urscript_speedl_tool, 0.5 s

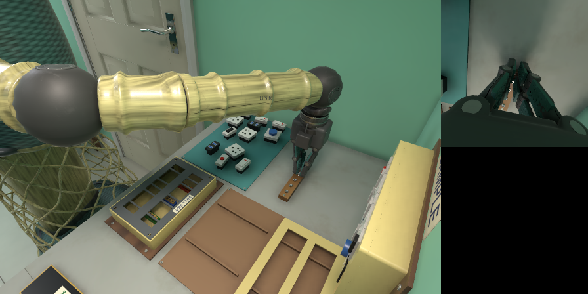R 203 505 521, 0 100 0, 80 0 -60, 8. Camera 1321, -2 64 77, 100 4 0

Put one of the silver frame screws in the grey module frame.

speedl(in_tool([-0.043, -0.041, -0.108, -0.01, 0.00, -0.54]), a=5)
rq_move(254)
